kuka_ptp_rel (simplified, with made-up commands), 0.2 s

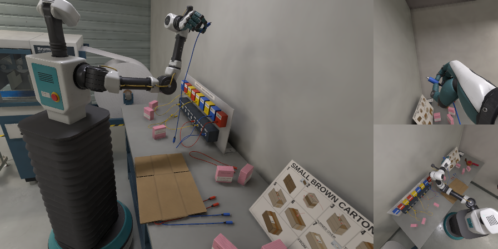R joints 73 46 88 -78 -96 60, 212 -617 720, -13 -91 -39, -78 -16 61, 0, tips 17 37 104, 19 57 107, 6 44 65, -10 41 58, -20 38 54. Torso joints 435. Base. Camera -736 -853 764, 85 25 -47, 33 -94 9

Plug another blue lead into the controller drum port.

PTP_REL {A1 0.03, A2 -0.08, A3 0.00, A4 -0.09, A5 0.03, A6 -0.03}
